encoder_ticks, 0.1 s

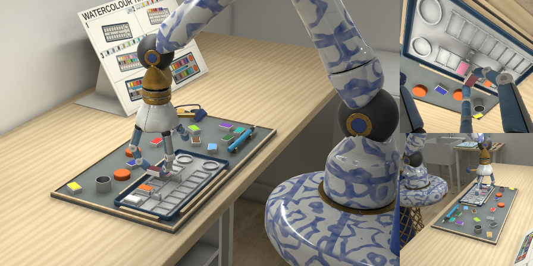R joints 3 25 17 112 -11 44 -68, 474 75 51, 1 -1 -100, 5 100 -1, 92, tips 0 -112 126, 22 12 146, -22 12 147. Torso joints 527. Base. Camera -178 1164 716, 41 -81 -42, -89 -45 0
2086,2328,2238,3327,1928,2549,1278,92,0,-112,126,22,12,146,-22,12,147,527,0,0,2048

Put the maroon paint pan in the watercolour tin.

2085,2328,2239,3337,1923,2543,1273,77,0,-112,126,14,11,144,-14,11,144,527,0,0,2048
